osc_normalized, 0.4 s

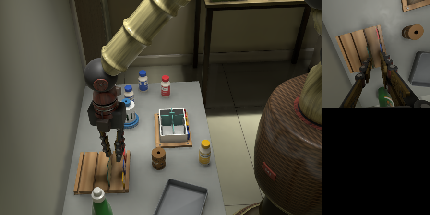R 622 -210 116, -1 0 -100, -81 59 0, 22. Base. Camera 797 497 914, -32 -68 -66, -90 44 -2

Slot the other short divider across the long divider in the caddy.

[0.191, 0.115, -0.045, -0.005, -0.003, 0.291, 0.67, 0.000, 0.000, 0.000]
